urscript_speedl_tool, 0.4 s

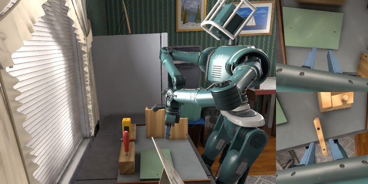R 228 423 1161, 0 100 5, 1 -5 100, 38. L 127 454 936, -17 98 3, 17 0 99, 30. Base. Camera 1351, -1 23 97, 100 4 0

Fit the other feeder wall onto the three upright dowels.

speedl(in_tool([0.000, -0.003, 0.020, 0.00, 0.00, 0.00]), a=5) # right
rq_move(167) # right
speedl(in_tool([0.000, 0.000, 0.000, 0.00, 0.00, 0.00]), a=5) # left
rq_move(185) # left
set_base([0.000, 0.000, 0.000])
